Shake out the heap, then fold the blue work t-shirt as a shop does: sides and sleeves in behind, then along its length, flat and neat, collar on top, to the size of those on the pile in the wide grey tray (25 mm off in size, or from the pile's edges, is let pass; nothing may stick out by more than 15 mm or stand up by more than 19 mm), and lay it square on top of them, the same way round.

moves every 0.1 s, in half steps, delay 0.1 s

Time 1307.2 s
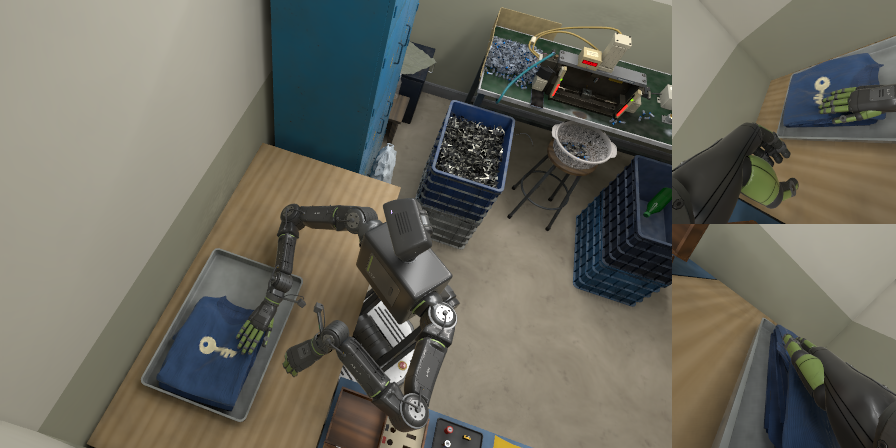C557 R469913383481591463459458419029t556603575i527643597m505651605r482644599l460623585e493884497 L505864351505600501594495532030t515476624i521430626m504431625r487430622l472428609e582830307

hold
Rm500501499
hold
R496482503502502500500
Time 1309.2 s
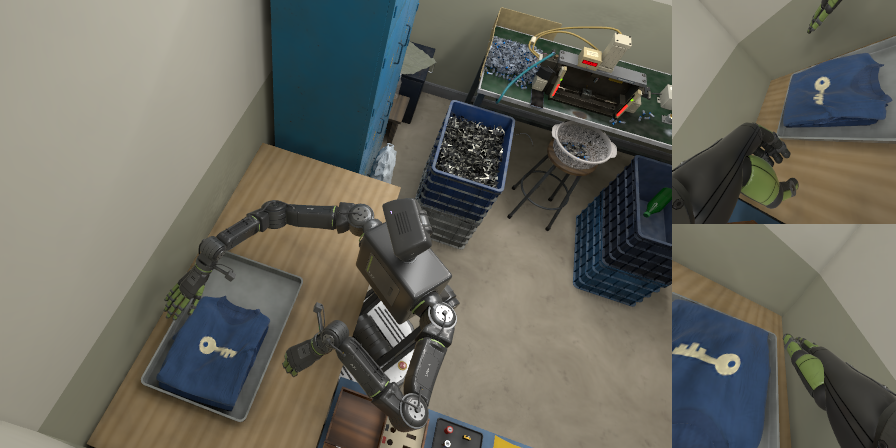C557 R413872401497600496434495425030t556603575i527643597m504653602r482645597l460623585e476850477 L505864351505600501594495532030t515476624i521430626m504431625r487430622l472428609e582830307

R502496502
hold
R518496497
R549496489
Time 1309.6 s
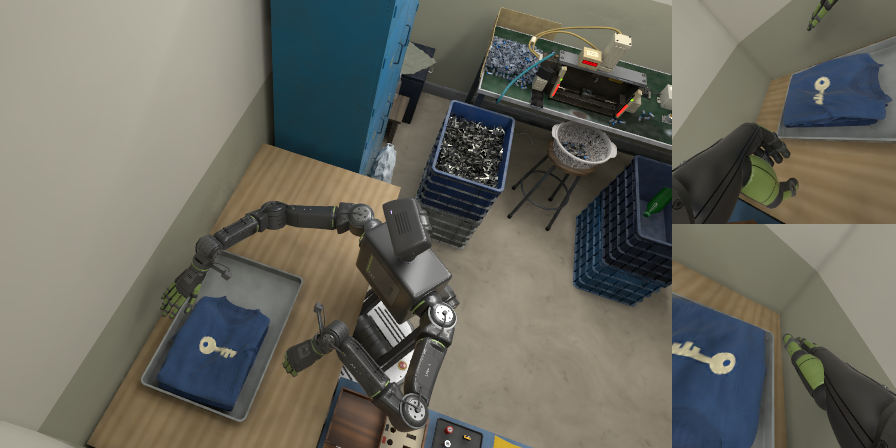C557 R413872401497600496434495425030t556603575i527643597m504653602r482645597l460623585e476851478 L505864351505600501594495532030t515476624i521430626m504431625r487430622l472428609e582830307

R574494485
R585494485
R585492485
R582494483
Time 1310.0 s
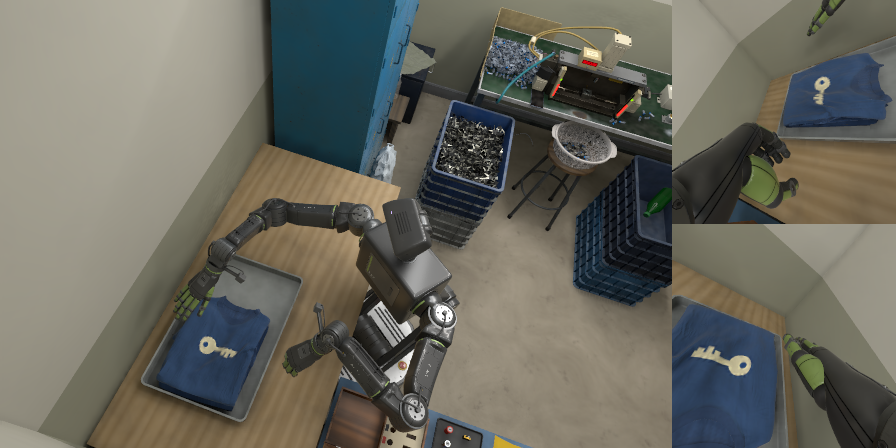C557 R429871398496600496434494425030t556603575i527643597m504653602r482645597l460623585e477853483 L505864351505600501594495532030t515476624i521430626m504431625r487430622l472428609e582830307

R567494486
R535496494
hold
hold
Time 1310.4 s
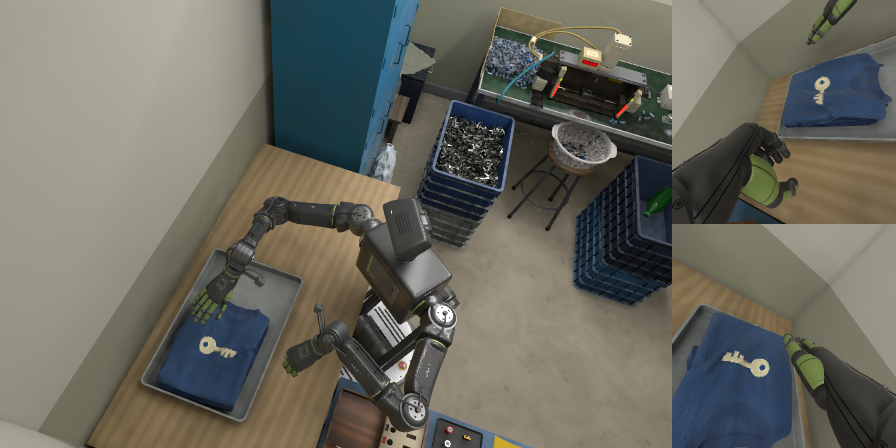C557 R440870396496600496434494425030t556603575i527643597m504653602r482645597l460623585e477854485 L505864351505600501594495532030t515476624i521430626m504431625r487430622l472428609e582830307

hold
hold
R487520482495500505500
R471542465490498510500
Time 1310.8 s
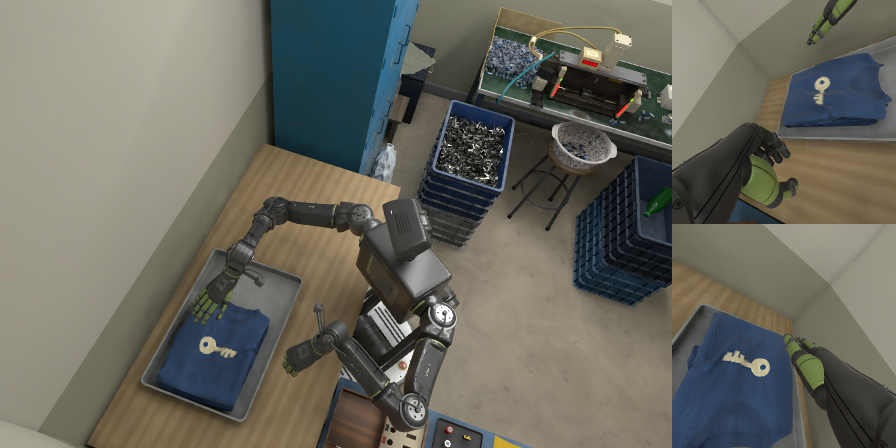C557 R439870396496600495434494425030t556603575i527643597m504653602r482645597l460623585e477855484 L505864351505600501594495532030t515476624i521430626m504431625r487430622l472428609e582830307

R464554458488498512500e503528485
R462554460486498513500
R465552462486496513500
R464552460486496513500
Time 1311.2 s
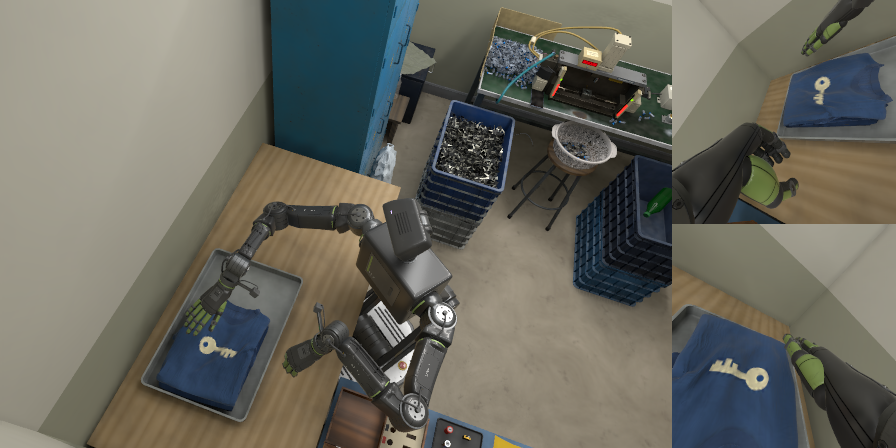C557 R430882387488598486436482425030t556603575i527643597m504653602r482645597l460623585e478861480 L505864351505600501594495532030t515476624i521430626m504431625r487430622l472428609e582830307

R464552460486498513500
R467554461486498513500
R472564468488500512500
R480576477488500512500
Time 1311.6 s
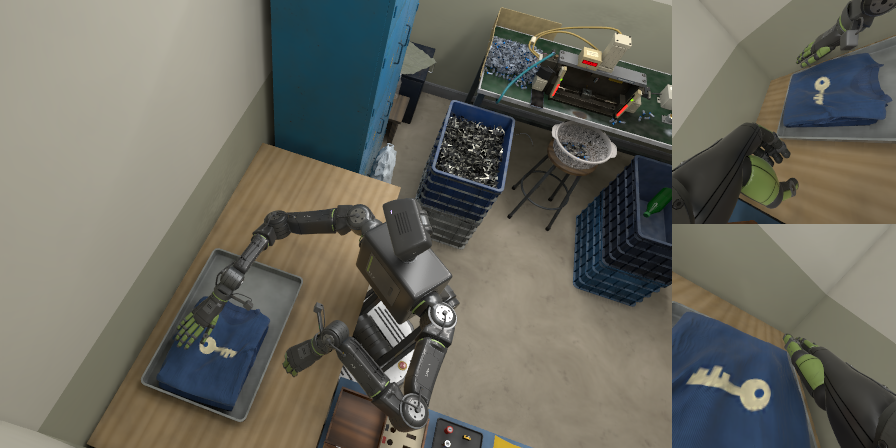C557 R422894378480595476440469426030t556603575i527643597m504653602r482645597l460623585e480869475 L505864351505600501594495532030t515476624i521430626m504431625r487430622l472428609e582830307

R484584480488500510500
R485578482488500510500
R492546489491500508500
R500512498
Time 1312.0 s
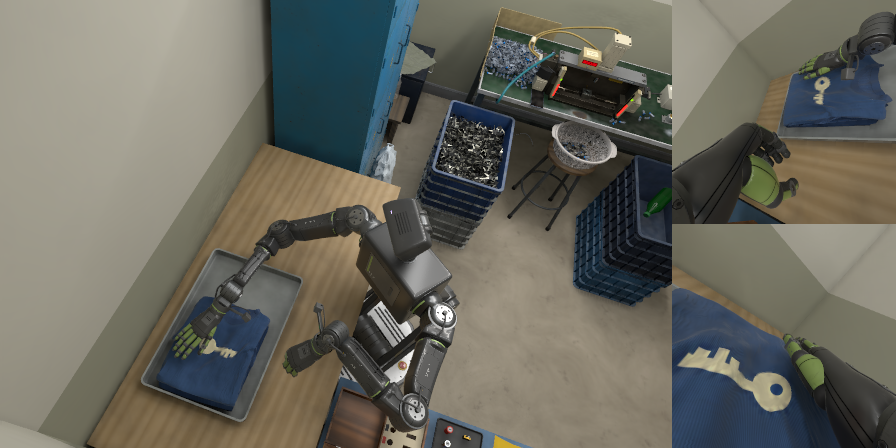C557 R418912373474591468442459429030t556603575i527643597m504653602r482645597l460623585e484878471 L505864351505600501594495532030t515476624i521430626m504431625r487430622l472428609e582830307

R502496502
hold
hold
R502502500
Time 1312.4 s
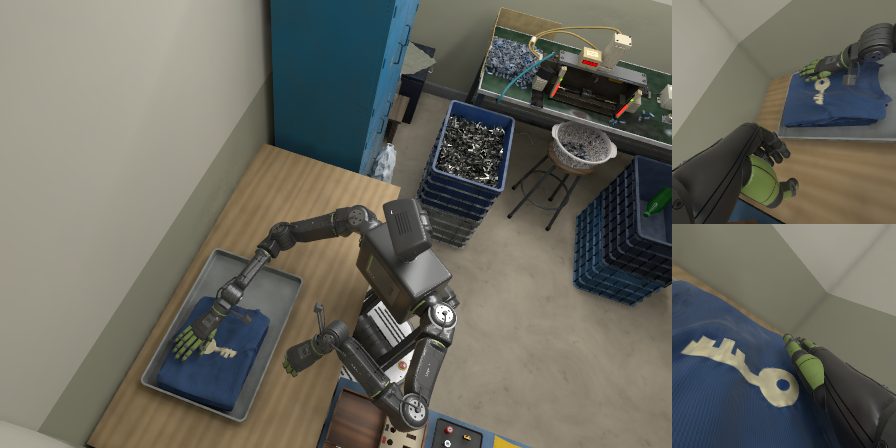C557 R418912373473590467443457430030t556603575i527643597m504653602r482645597l460623585e484878472 L505864351505600501594495532030t515476624i521430626m504431625r487430622l472428609e582830307

R502506500
R502510500
R502508502
R502508502
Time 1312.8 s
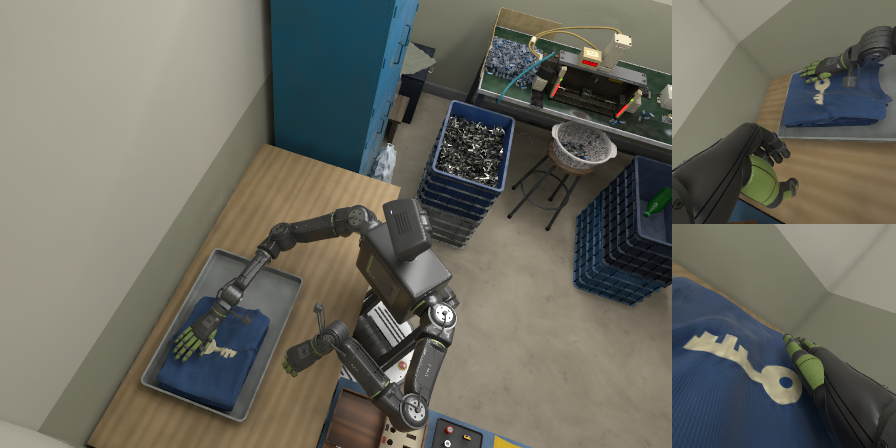C557 R418914373473591467443458430030t556603575i527643597m504653602r482645597l460623585e484879471 L505864351505600501594495532030t515476624i521430626m504431625r487430622l472428609e582830307

R502510502
R502510500
R502510500
R502508502
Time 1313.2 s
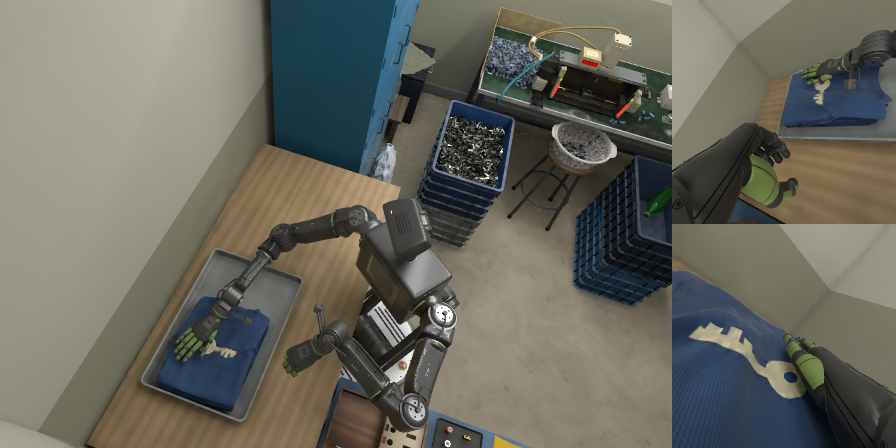C557 R418917373473591467443457430030t556603575i527643597m504653602r482645597l460623585e485879471 L505864351505600501594495532030t515476624i521430626m504431625r487430622l472428609e582830307

R502508502
R502508502
R502508502
R502508502
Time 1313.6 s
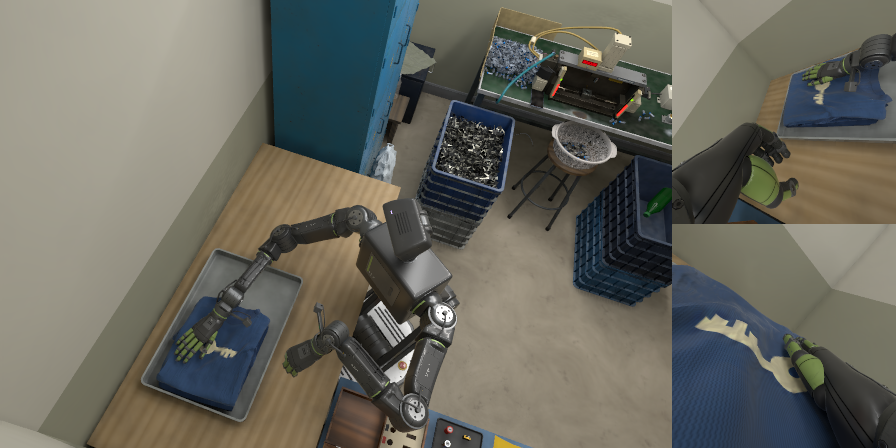C557 R418919373473591467443457430030t556603575i527643597m504653602r482645597l460623585e485880471 L505864351505600501594495532030t515476624i521430626m504431625r487430622l472428609e582830307

R502510500
R502510500
R502510500
R502510502
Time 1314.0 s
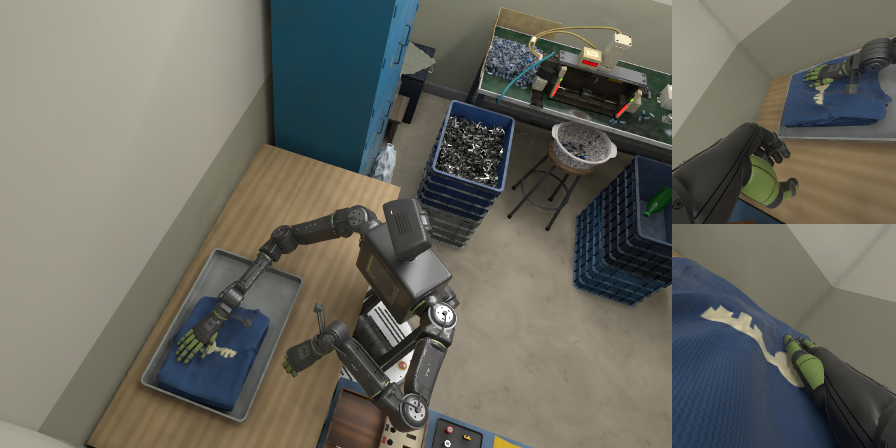C557 R418922373473590467443457430030t556603575i527644597m504653602r482645597l460623585e486881470 L505864351505600501594495532030t515476624i521430626m504431625r487430622l472428609e582830307

R502510502
R502508502
R502506502502500498500r500500501
hold
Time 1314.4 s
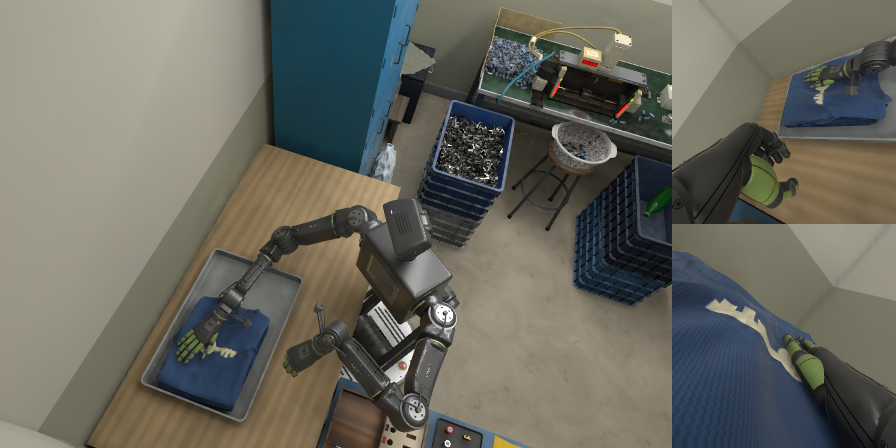C557 R418923373473590467443457430031t556603575i527644596m504654601r483646596l460624585e486882470 L505864351505600501594495532030t515476624i521430626m504431625r487430622l472428609e582830307

Rl500499501
Ri499498501m500499502
R504506499r500498502
R504512499m500498502l500499501
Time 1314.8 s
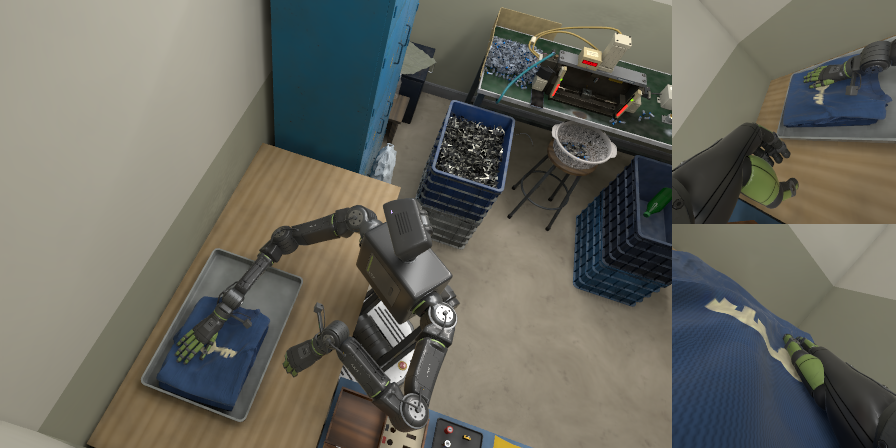C557 R418923373472590467443457430031t556603575i527644596m504655601r482646597l460623585e486882469 L505864351505600501594495532030t515476624i521430626m504431625r487430622l472428609e582830307

R502516502m500499501
R503518504m500499501l500498501
R505518503i500498503m500497503r500498502
R505520503t500501500r500497503
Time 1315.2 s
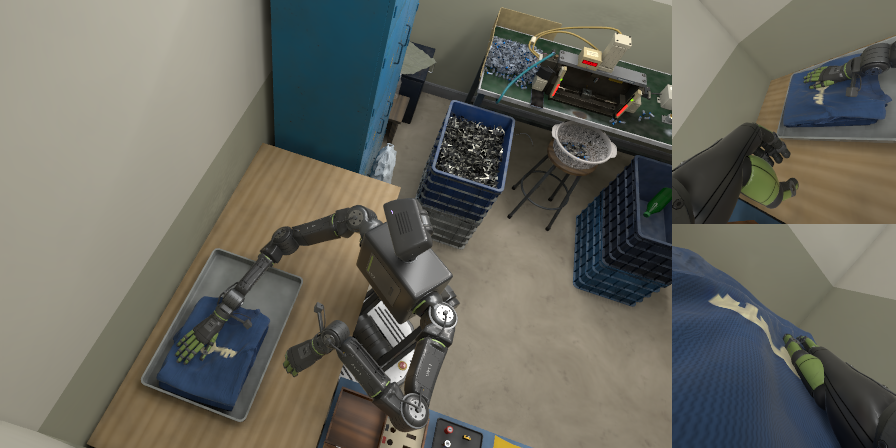C557 R418924373472590466443456430032t556603575i526644595m504655600r482646596l460623584e486882469 L506864351505600501594495532030t515476624i521430626m504431625r487430622l472428609e582830307

R503520504m500496504l501498503
R505522503i500497504m501495505l501497504
R505524503t500500499r500496504l501497504
Ri500496505m501495505r501496505
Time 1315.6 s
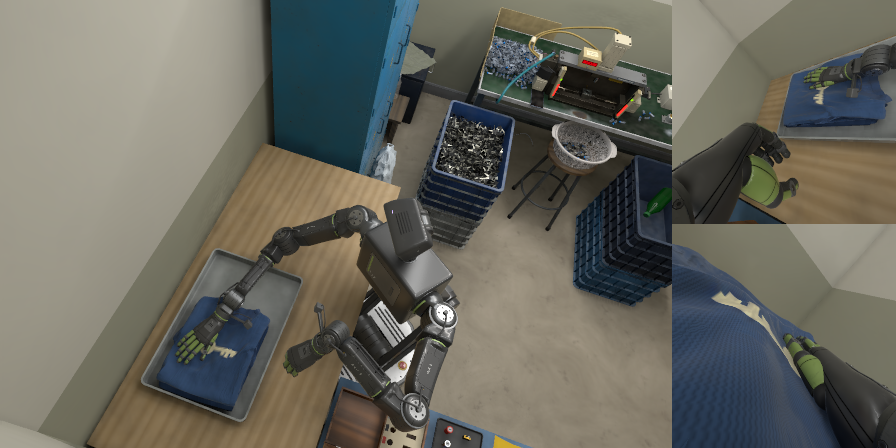C557 R417924372471589465444454431031t556604574i526645595m504654600r482646596l460623584e487883469 L506864351505600501594495532030t515476624i521430626m504431625r487430622l472428609e582830307

R505526503m501495506
hold
R505528505t500500501i500495505m500495506r500496505
Rm500495506r500495505
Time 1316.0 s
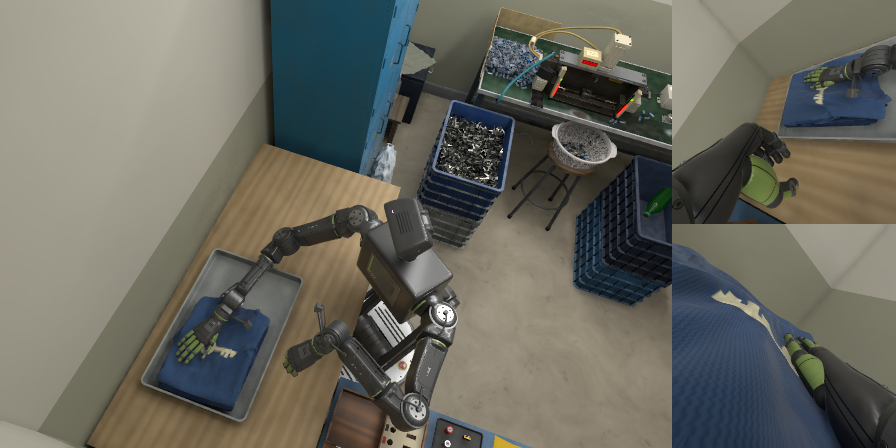C557 R417924372470589464444454431030t556604574i527644596m505654601r482646596l460623584e487883469 L506864351505600501594495532030t515476624i521430626m504431625r487430622l472428609e582830307

Ri500495505
Rm500495506r500495505l500497504
Rt500499501i500496506m500494506
R507524505t501499501m500494507
R507512505t500500501i500495506r501495506
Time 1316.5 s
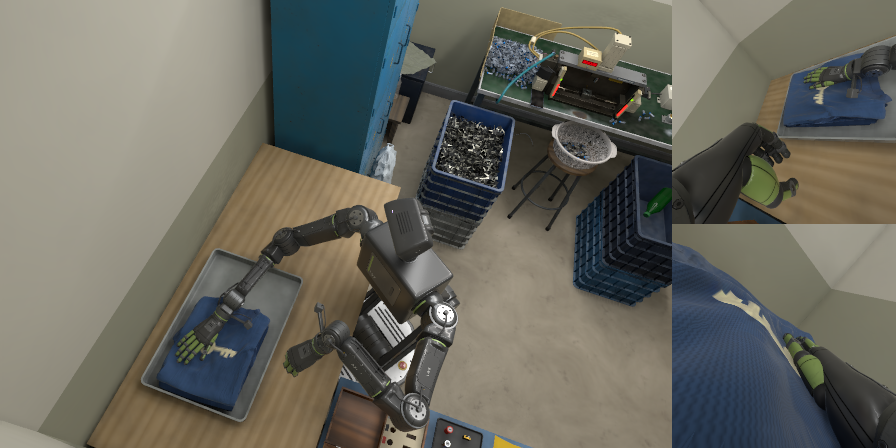C557 R417924372470588464444453431030t556604575i527644596m504654601r482645597l460623585e487883469 L506864351505600501594495532030t515476624i521430626m504431625r487430622l472428609e582830307

R505502505i500496504l501498503
R505494503
R505486505t499501499
R505476505m500498502r500499502l501500500
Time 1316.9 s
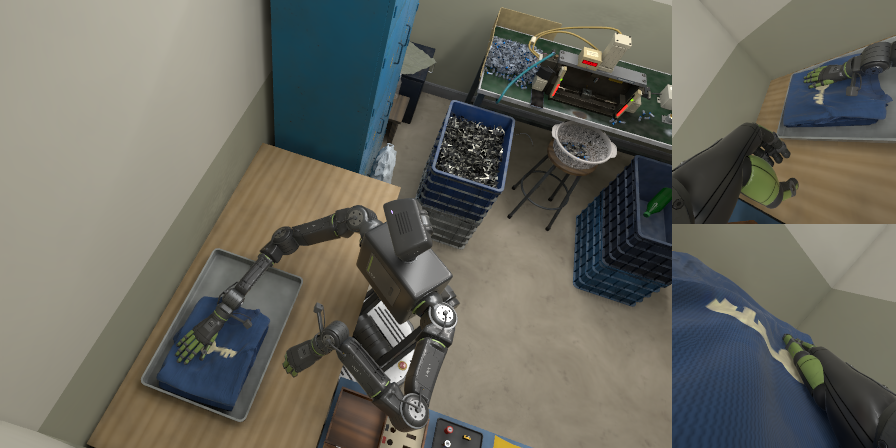C557 R418922372472590466443456430027t556604575i527641601m504651605r482642601l460621587e486882470 L505864350505600501594494532030t515476624i521430626m504431625r487430622l472428609e582830307

R505468503r500500501
R502462502t501500500i500501497m500501499r500502498l500502497
R502464500i500503496m500503496r500502497
R502478500i500504495m500504496r500504495
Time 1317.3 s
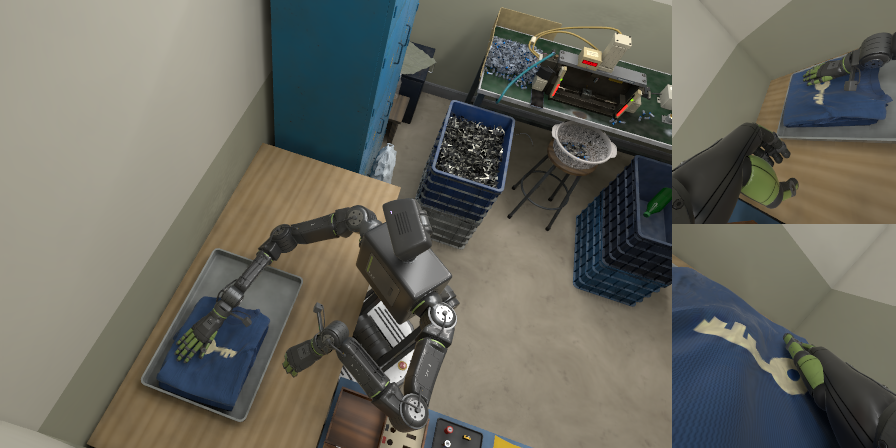C557 R418916373473591467443458430025t556604574i526638604m504650606r483642601l461621588e485879471 L505864351505600501594495532030t515476624i521430626m504431625r487430622l472428609e582830307

R502492500i500505495m500503496r500503496l499502497
Rt499500500
hold
R514494499500498500500i501503496m500499500
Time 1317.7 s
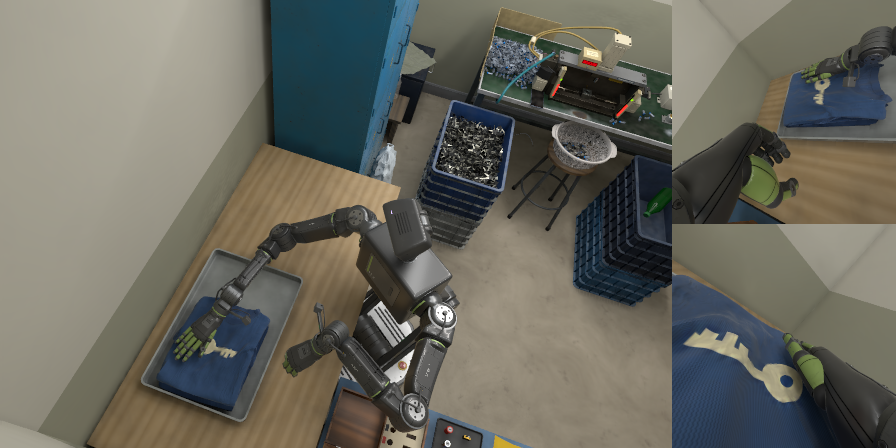C557 R418914373473591468443458430028t556604574i526641600m504651605r483642601l461621588e484879471 L505864351505600501594495532030t515476624i521430626m504431625r487430622l472428609e582830307

R544484496498494500500i501503496m500499500
R566476494498492500500i500502498m500503496
R576474492500492500500i500502497m500505494
R576480492500490500500
